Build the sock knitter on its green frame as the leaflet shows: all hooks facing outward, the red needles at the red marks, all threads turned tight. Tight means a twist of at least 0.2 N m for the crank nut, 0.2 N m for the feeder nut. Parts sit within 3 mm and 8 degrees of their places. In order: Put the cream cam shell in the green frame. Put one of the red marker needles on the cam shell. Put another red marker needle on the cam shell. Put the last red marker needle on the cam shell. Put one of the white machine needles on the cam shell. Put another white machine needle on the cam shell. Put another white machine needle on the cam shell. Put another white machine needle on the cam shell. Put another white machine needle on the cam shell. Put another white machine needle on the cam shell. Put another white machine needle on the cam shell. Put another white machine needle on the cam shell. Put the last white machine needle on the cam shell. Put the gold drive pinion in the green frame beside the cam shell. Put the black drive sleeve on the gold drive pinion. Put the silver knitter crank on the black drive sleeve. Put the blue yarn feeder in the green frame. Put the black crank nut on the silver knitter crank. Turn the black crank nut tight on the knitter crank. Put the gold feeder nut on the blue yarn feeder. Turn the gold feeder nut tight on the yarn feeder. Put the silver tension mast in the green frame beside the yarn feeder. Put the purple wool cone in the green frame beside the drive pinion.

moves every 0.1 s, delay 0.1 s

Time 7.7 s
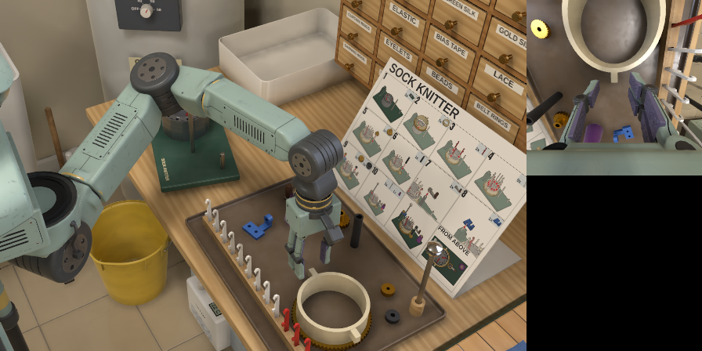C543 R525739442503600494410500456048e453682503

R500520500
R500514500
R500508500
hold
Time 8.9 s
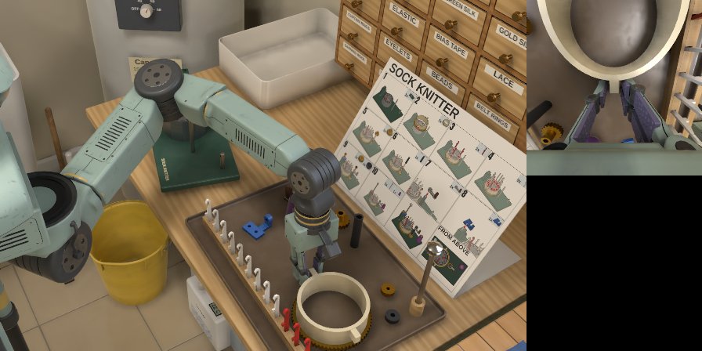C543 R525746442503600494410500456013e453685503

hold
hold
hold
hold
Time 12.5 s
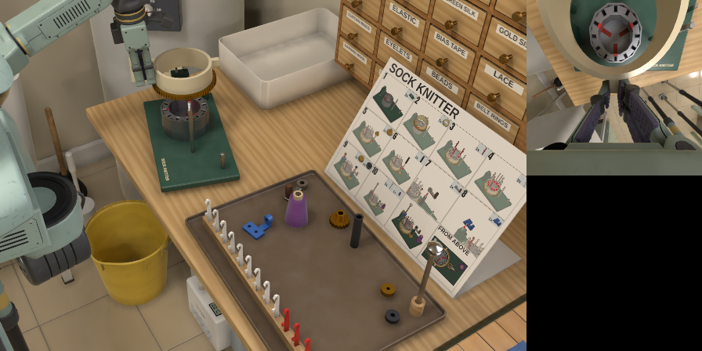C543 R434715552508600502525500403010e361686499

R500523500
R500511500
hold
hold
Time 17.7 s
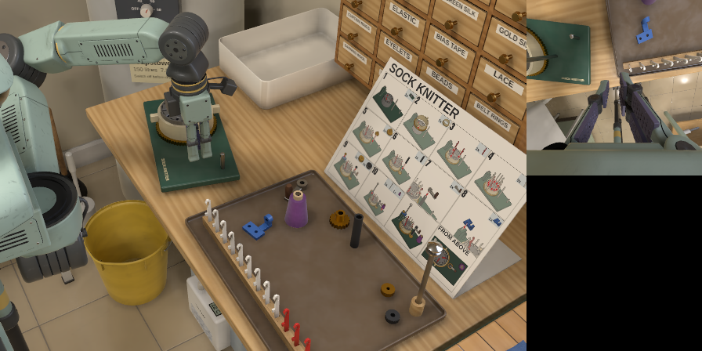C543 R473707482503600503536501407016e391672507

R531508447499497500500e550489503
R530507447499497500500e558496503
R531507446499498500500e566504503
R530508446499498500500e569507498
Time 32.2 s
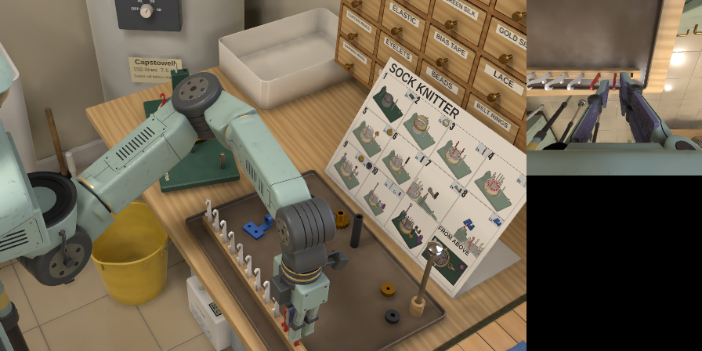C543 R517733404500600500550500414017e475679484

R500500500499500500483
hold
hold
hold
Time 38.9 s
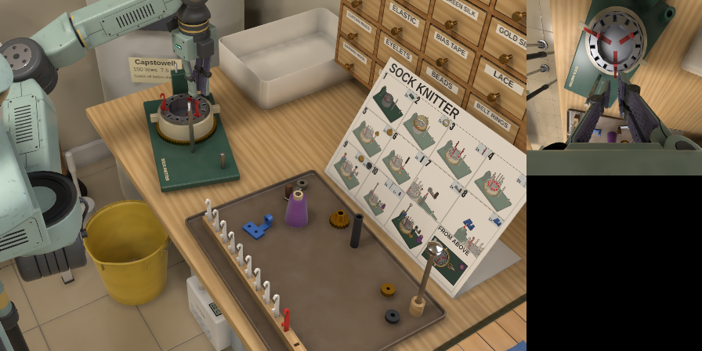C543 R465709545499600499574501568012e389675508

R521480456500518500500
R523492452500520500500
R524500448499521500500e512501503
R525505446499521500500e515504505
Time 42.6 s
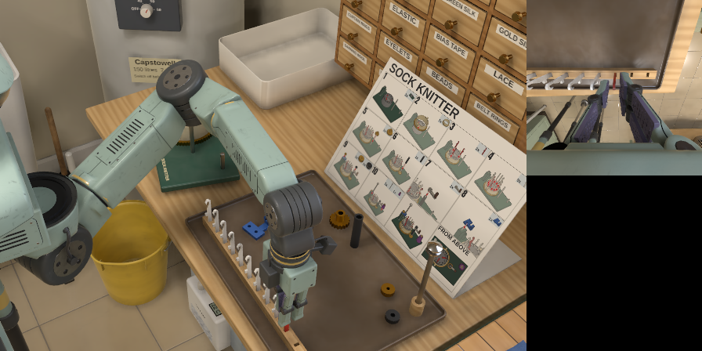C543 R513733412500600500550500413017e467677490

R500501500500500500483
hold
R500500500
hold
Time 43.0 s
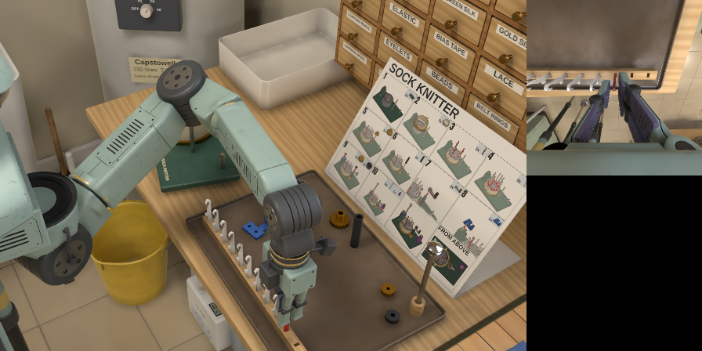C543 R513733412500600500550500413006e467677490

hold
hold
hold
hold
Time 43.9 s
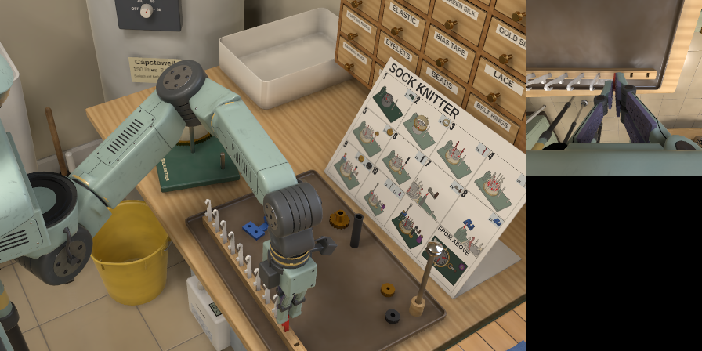C543 R513731412500600500550500413003e467675489

R498456505500502500500e493486498
R495451514500506500500e489488502
R492455524501511501500e484492509
R488463537501516501500e479500517
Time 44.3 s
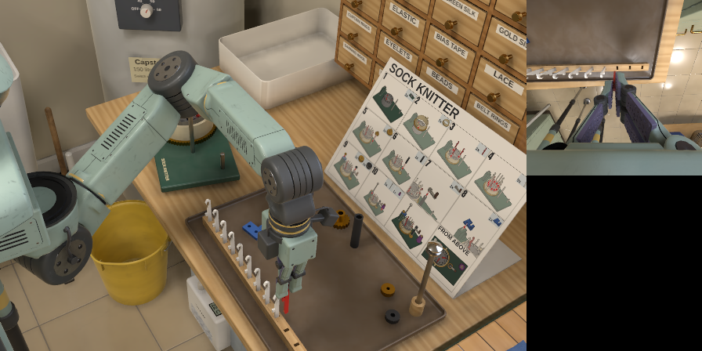C543 R511712416501600500545499410003e461670491

R484472546500520501500e475510524
R482483553500523500500
R481491556501524500500e462511528
R481495558501525501500e452502525
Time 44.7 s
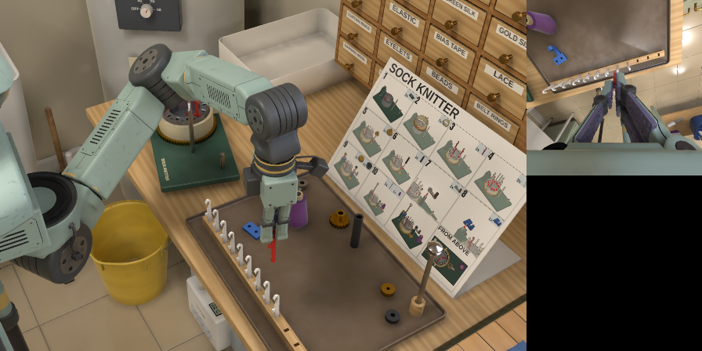C543 R504702436501600499516499401003e448675502

R480497558501525501500e447497520
R480498559501525500500e446499517
R480498559501525500500e444495511
R480498558501525501500e447494506
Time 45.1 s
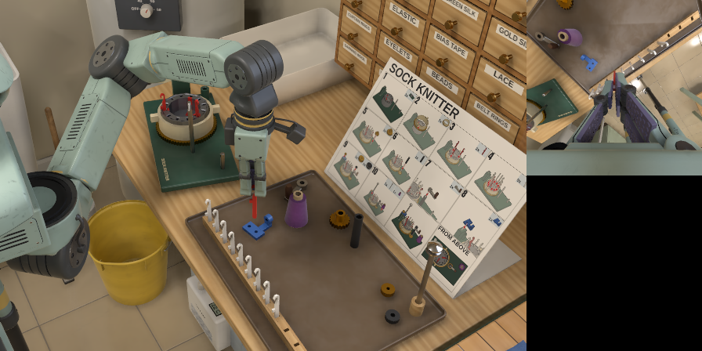C543 R496700461501600499479500402003e425675509

R480498559501526501500e452496503
R481497558501526500500e458500502
R481498558501526500500e462501500
R480498559501525500500e465500498
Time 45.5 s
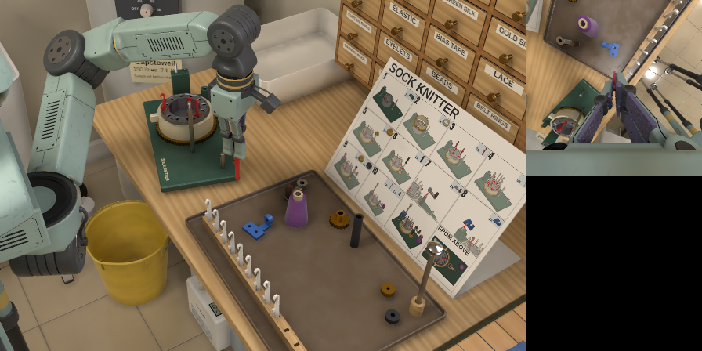C543 R487699486500600500444500417003e406674510

R480498558501525500500e471500497
R481498557501525500500e475497495
R481498557501525500500e481497495
R481497559501526500500e484496495
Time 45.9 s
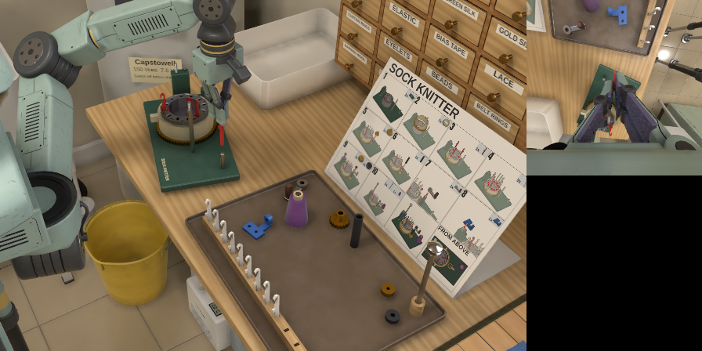C543 R478698510501600500418500443003e395674509

R481498559501526500500e491501499
R481498557501525500500e495498498
R481499557501525500500e499498499
R481499558501525500500e505502502
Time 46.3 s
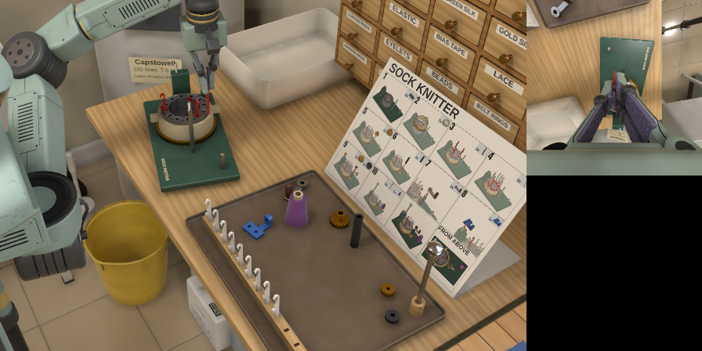C543 R469697535501600499403500477003e392673508

R482502556501525500500
R484508553502523500500
R486515547502521500500
R489525536502516500500
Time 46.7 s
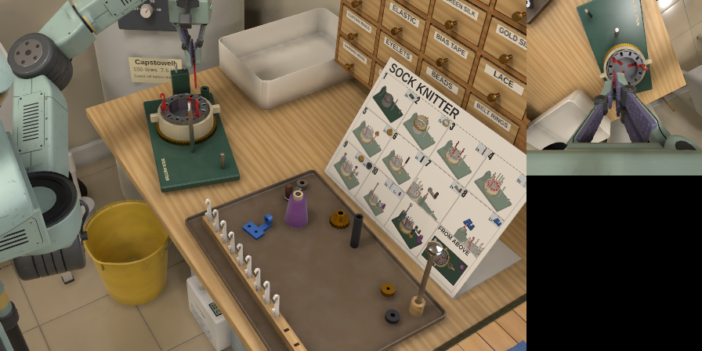C543 R461699559501600499401501512003e396677510

R493531525501511500500e498507503
R497527514501506500500e494503500
R499518505
R501511501
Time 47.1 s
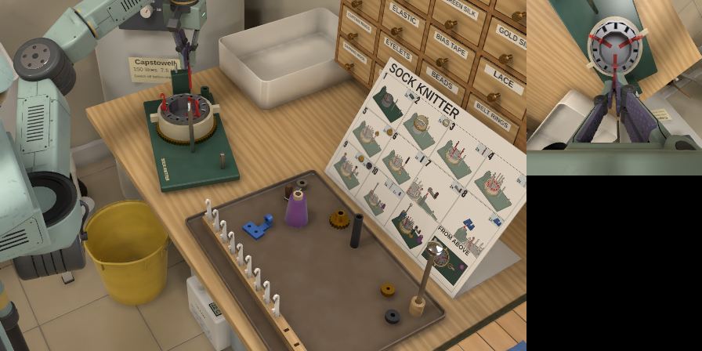C543 R458710568501600500403501526003e394680511

R501504500500500500500
hold
hold
R500501500
R500504500
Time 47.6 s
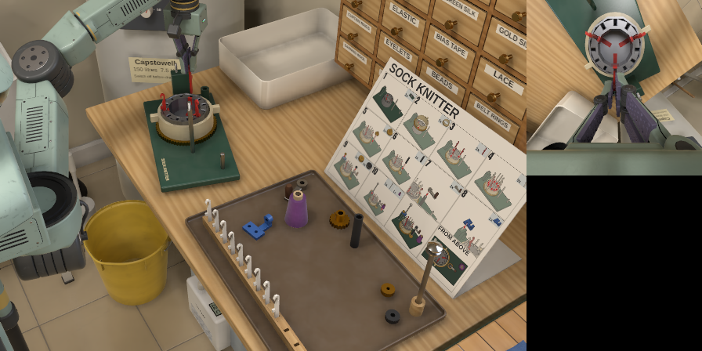C543 R458712568501600500404501526003e394681511

R500509501
R500513501
R499518500
R500522500
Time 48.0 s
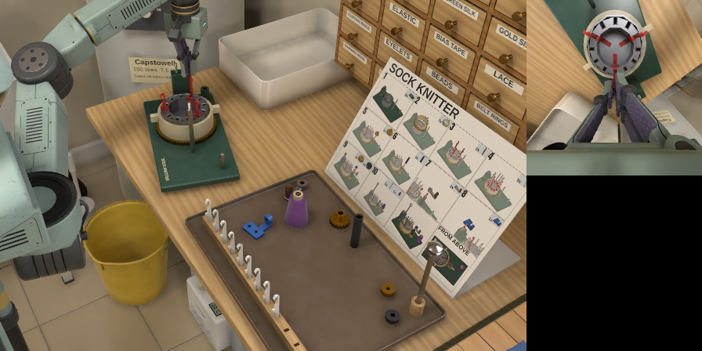C543 R458716568501600500403501526003e393683512

R500518500
R500510500
R500504500
hold
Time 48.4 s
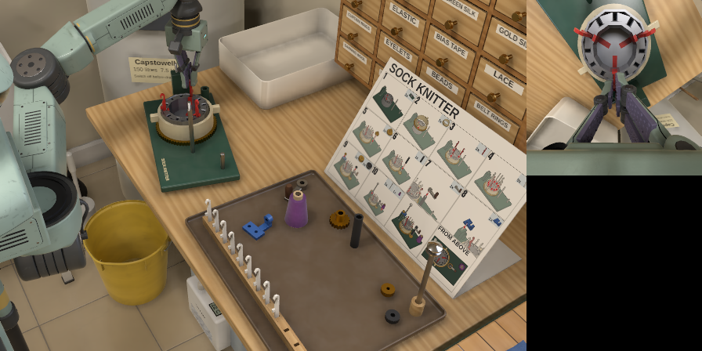C543 R458722568501600500403501526003e391686512

hold
R500500500500500500510
R500500500500500500506
hold
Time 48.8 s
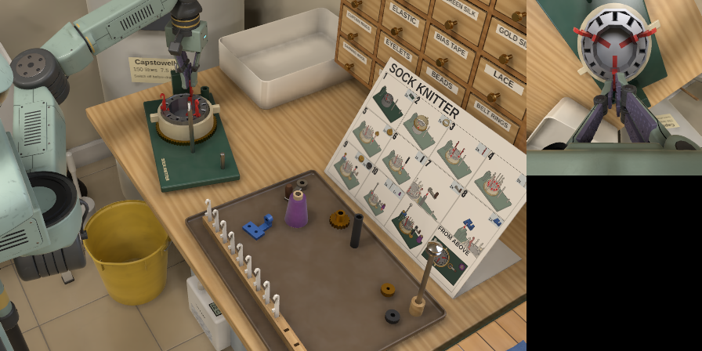C543 R458722568501600500403501526006e391686512

hold
hold
hold
R501493500
R501485498500499500500
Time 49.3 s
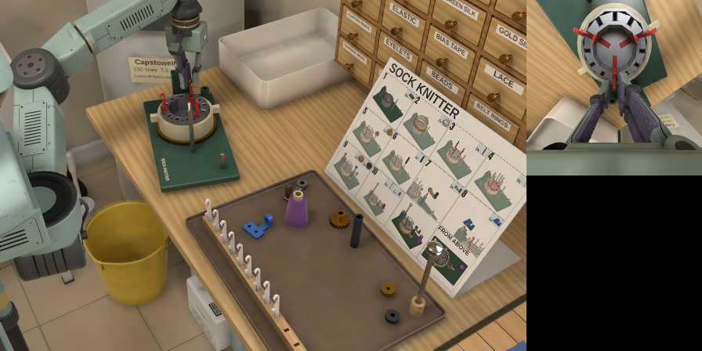C543 R458722568501600500403501526012e391686512

R505477491500496500500
R510474482500491500505
R518479469500485500500
R524487457500480500500
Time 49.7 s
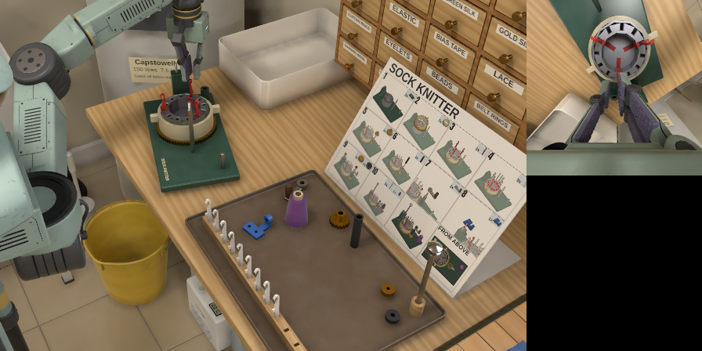C543 R462713563501600500401501516016e392680511

R527495450500476500500
R529500447499474500500
R530503445499473500500
R530504444499473500500
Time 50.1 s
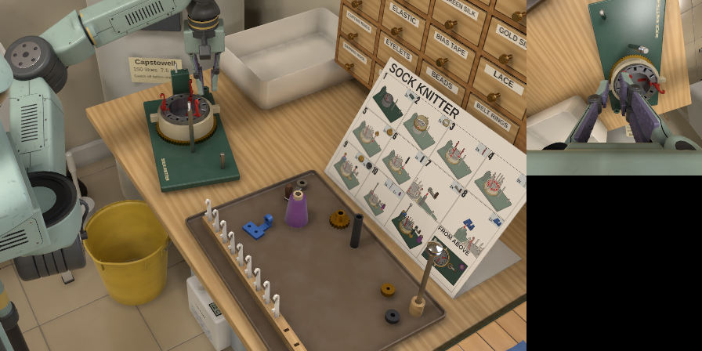C543 R473711541501600501402501481017e393675509

R529504445499474499500e510484494
R528504445499474499500e514490498
R526504442499473500500e517497501
R524505443499473500500e521502504
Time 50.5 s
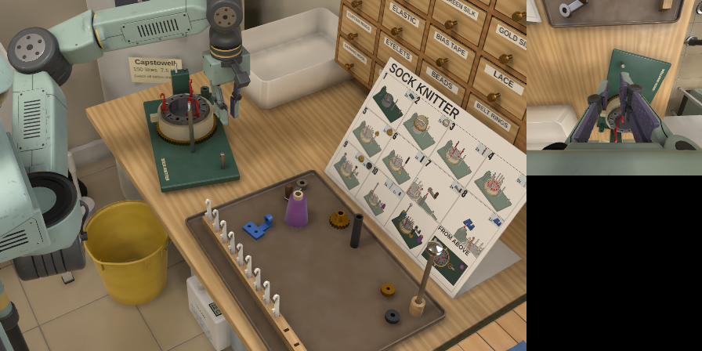C543 R486712517500600501417501445017e399671508

R523505441499472499500e523501503
R522504440499472499500e527504504
R518504441499473500500e529504503
R517504439499473500500e532502501
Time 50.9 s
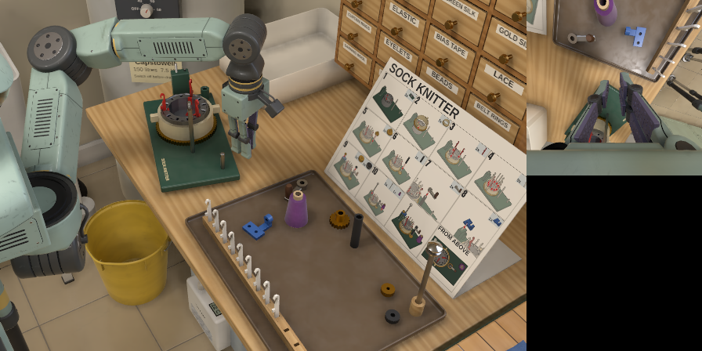C543 R495714492500600501445501416017e410672509

R515504439499473500500e535503500
R513504439499473500500e536501497
R511504438499473500500e538500494
R509504438499473499500e540501492
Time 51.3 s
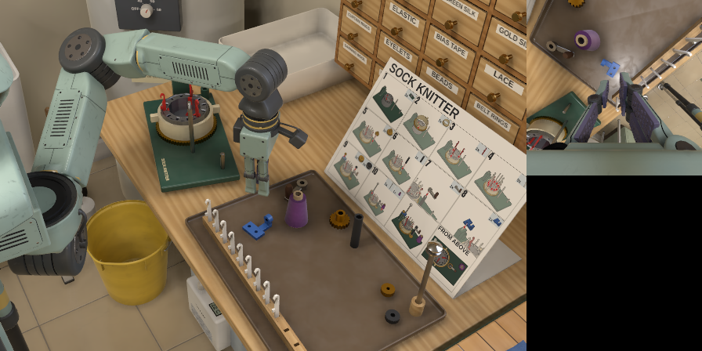C543 R502716466500600501482501402017e426671508

R509504439499473499500e543503490
R509504438499473500500e547501485
R508505439499474500500e548503482
R507506442499475500500e548507480
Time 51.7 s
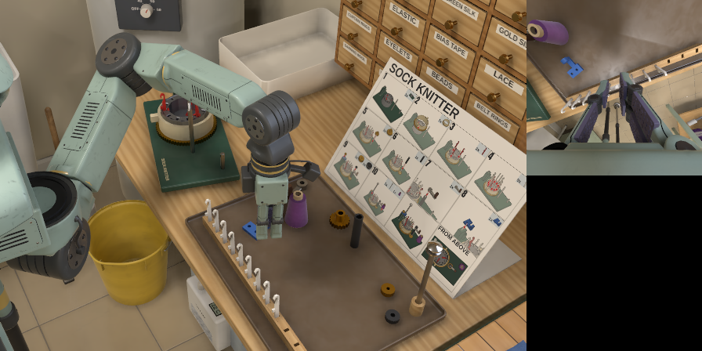C543 R505718440500600501521501402017e445672502

R506511451499478500500e543511481
R505516463500483499500e529506485
R503516478499490499500
R501513490499495500500
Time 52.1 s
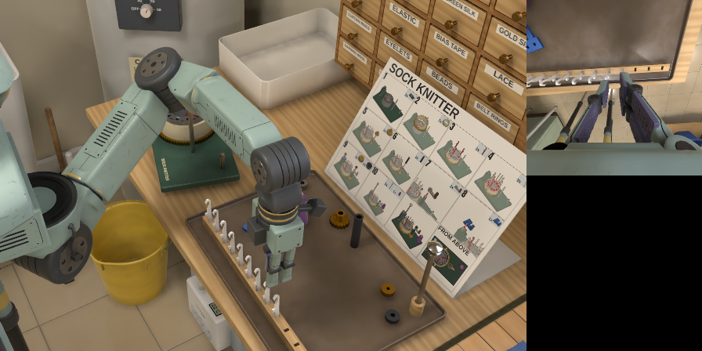C543 R508723420500600501548501412017e459674495

R500507498
hold
R500500500
hold
R500501500
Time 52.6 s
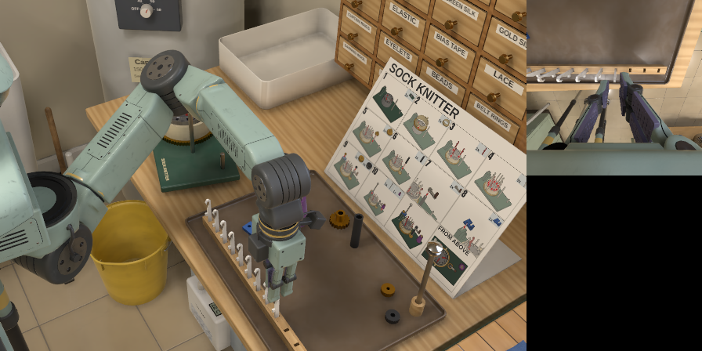C543 R508726419500600500550500414017e460675495

R501504500
R501508500
R501513500
R500517500
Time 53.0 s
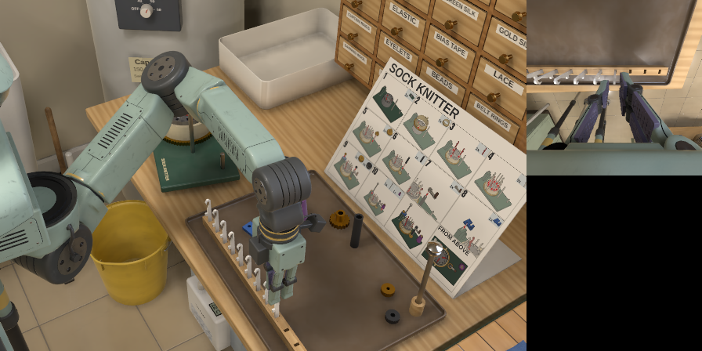C543 R508729419500600500550500414017e460676495

R500514499
R500509499
R500503500
hold
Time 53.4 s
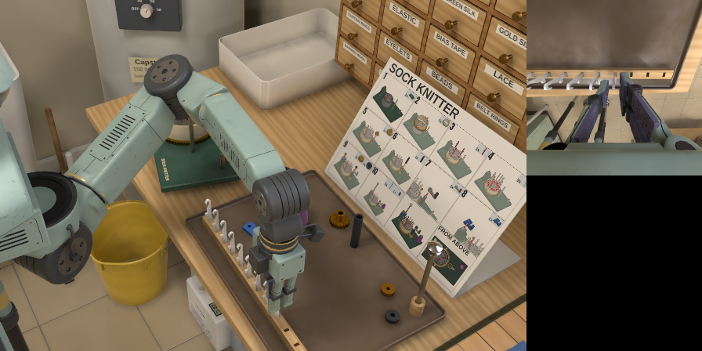C543 R508733419500600500550500413017e461678495

R500500501500500499483
R500500500
hold
hold
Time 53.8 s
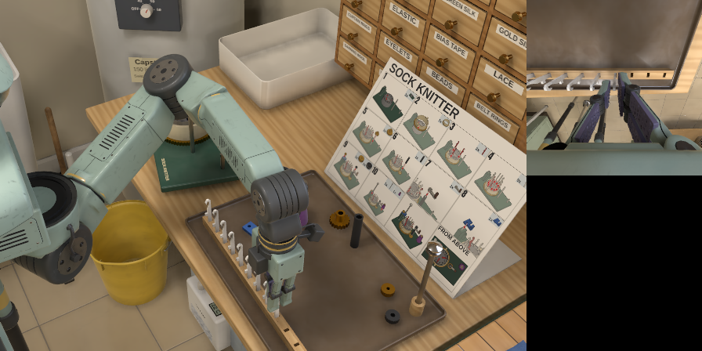C543 R508733419501600500550500413004e460677496

hold
hold
hold
hold
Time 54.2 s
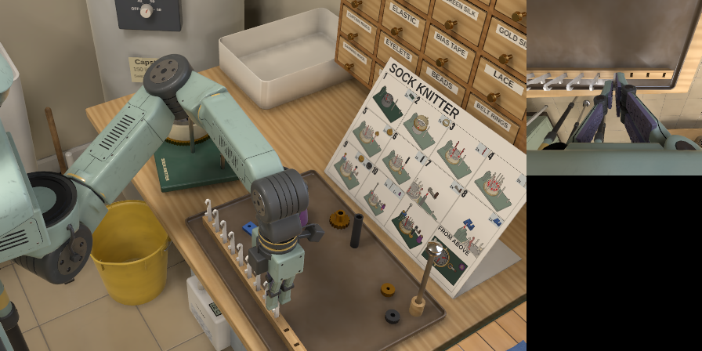C543 R508733419501600500550500413003e460677496

hold
hold
R500491500
R500481501
R499466502
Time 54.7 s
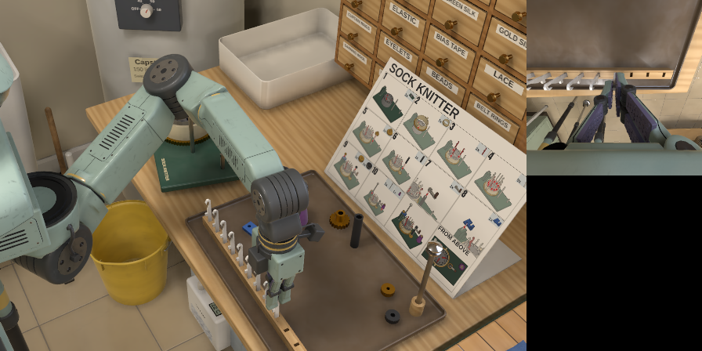C543 R508731419501600500550499413003e460676495

R497456505
R492452513501499501500
R485456522500498501500e479489507
R478465533500498501500e470497516
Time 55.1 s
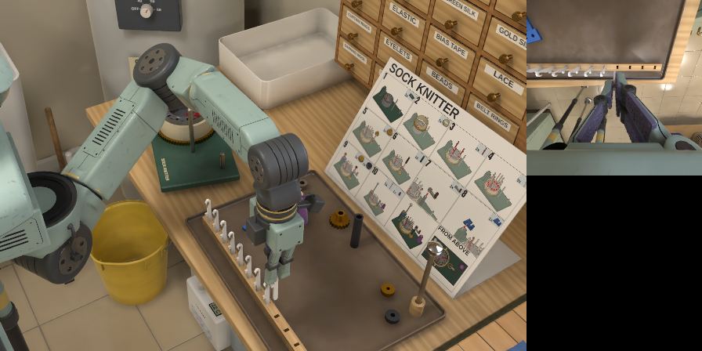C543 R506712423500600500551500414003e453669496

R473476541500498501500e462503522
R469486547500497501500e456509526
R467493551501497501500e453515526
R467499552501497501500e448514522
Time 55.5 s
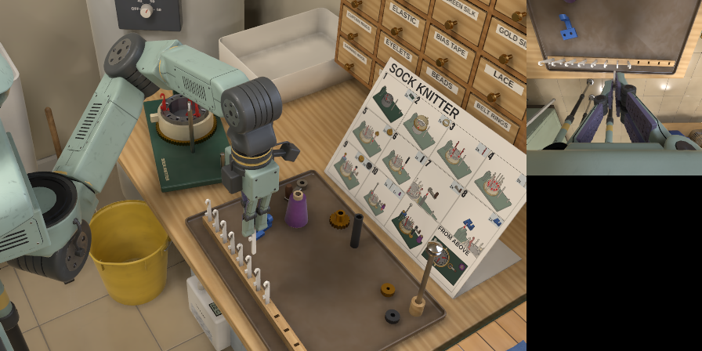C543 R494703440501600499554499416003e435673506

R467501552501497501500e439508516
R467501554501497501500e431500509
R469501553500497501500e434501503
R470502555500496501500e436502498
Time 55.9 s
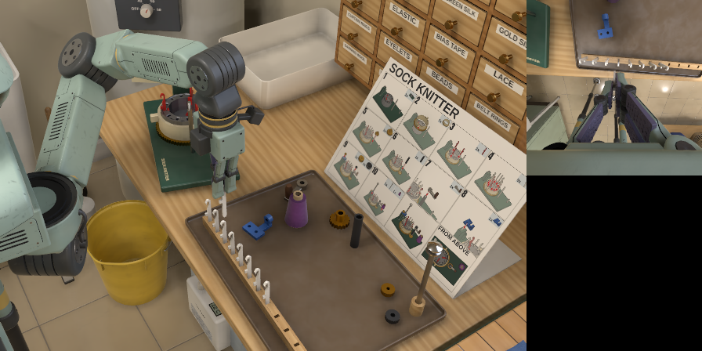C543 R480703463500600500558500418003e408675511

R471502556e440500492
R473501556501497500500e447500489
R475501556501496500500e453497486
R477502557501496500500e462499487
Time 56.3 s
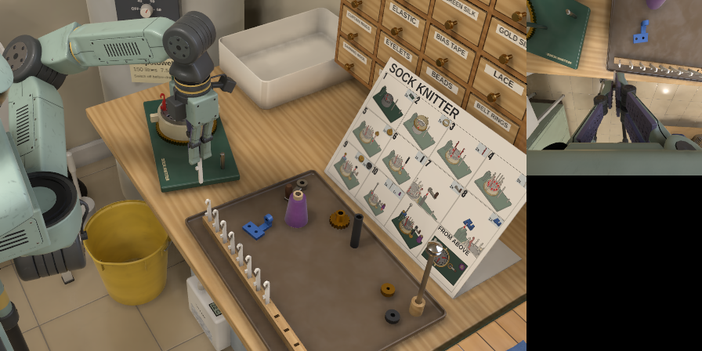C543 R468703486500600499562499421003e384676507

R478502557501497501500e469495486
R479502558501497501500e477498489
R480501558501497500500e485504495
R481501559501497500500e490503497
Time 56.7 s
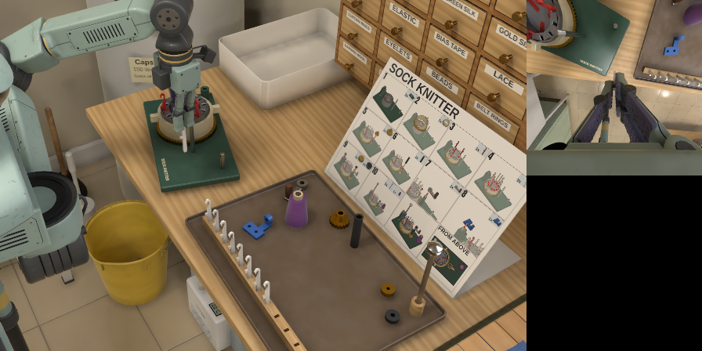C543 R459704507500600499565500424003e375675503

R482502559501497500500e494494494
R483503558502497500500e498496497
R484504555502497500500
R486510546
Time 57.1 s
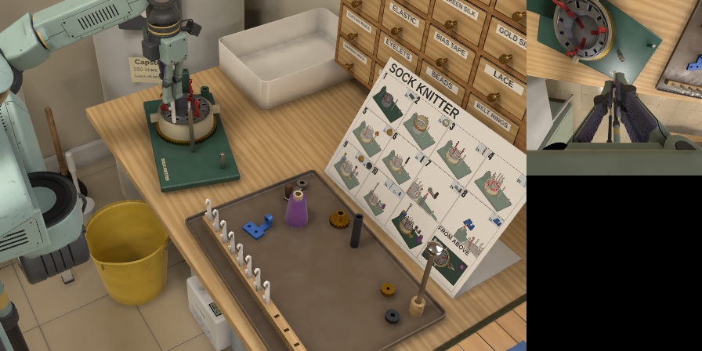C543 R450704535500600499569499427003e373676502

R490516534501498500500
R495517520
R498514510
R500509503
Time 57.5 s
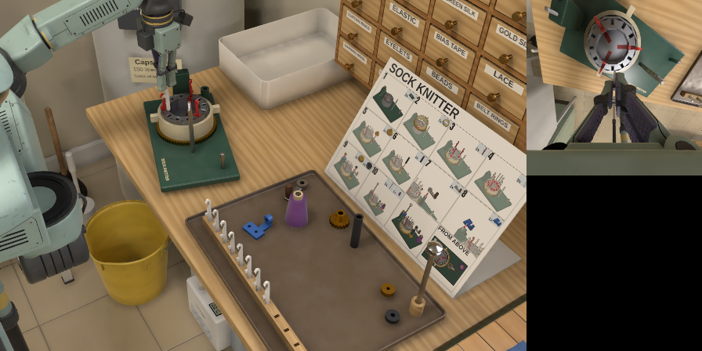C543 R446710547500600500570500429003e373680504

hold
hold
hold
R500502500
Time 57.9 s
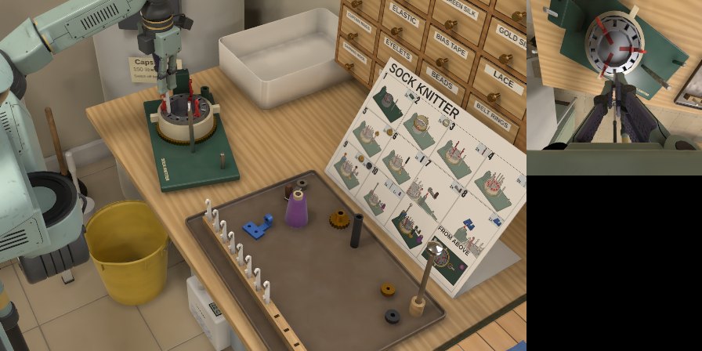C543 R446712548500600500570500429003e373680504

R500504500500500501500
R500508500
R500512500
R500519500501499500500
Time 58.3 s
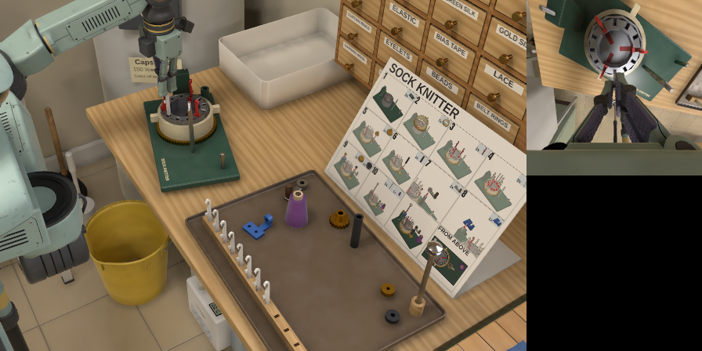C543 R446715548499600500570501429003e372681504

R500522499
R500518500500500500500
R500510500
R500504500
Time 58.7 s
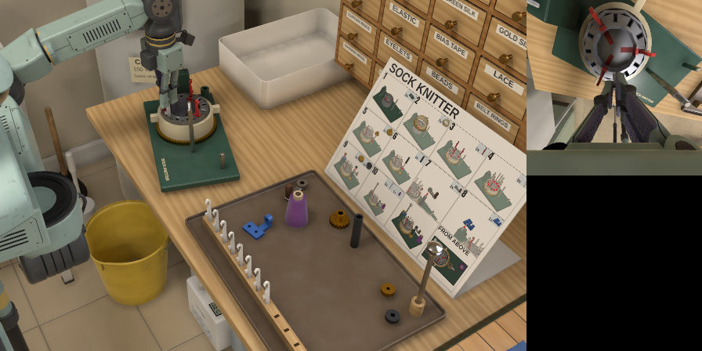C543 R446722548499600501571501429003e371685504

hold
hold
R500500500500500500510
R500500500500500500506
hold
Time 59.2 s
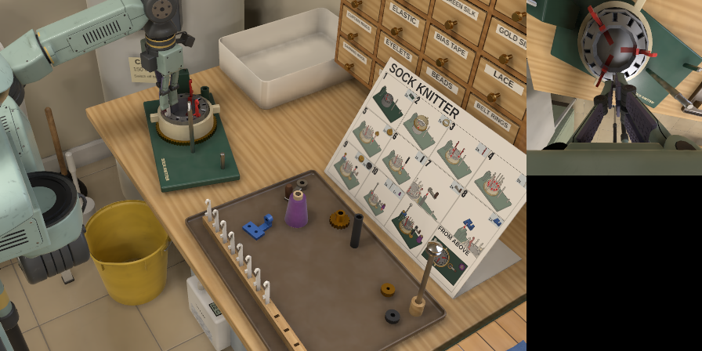C543 R446722548499600501571501429007e371685504

hold
hold
hold
hold
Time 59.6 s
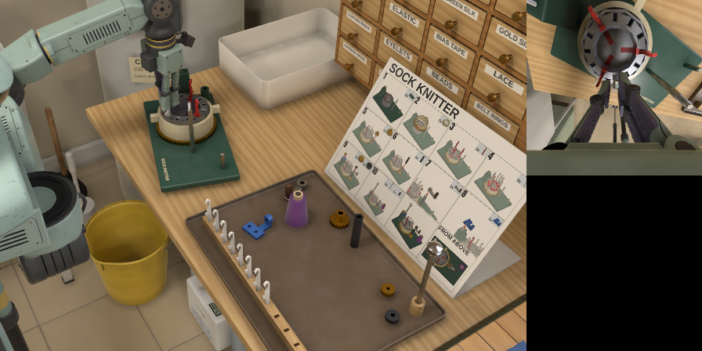C543 R446723548499600501571501429012e371685504

R500492500
R500483499
R502471493
R504463486500501500500
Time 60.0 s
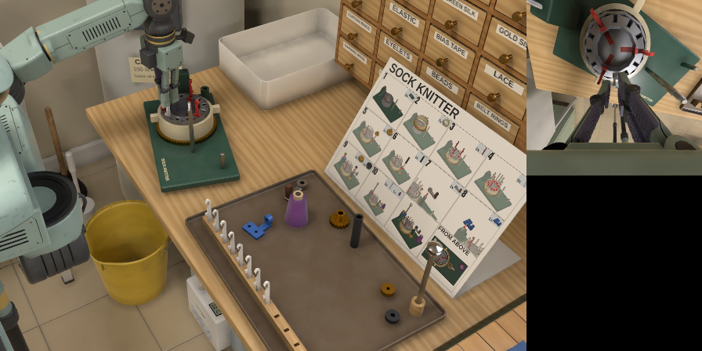C543 R446718547499600501571501429012e372681504

R508463473500502500500
R512472462500502500505
R515483451500503500500
R516494445500503500500e499497498
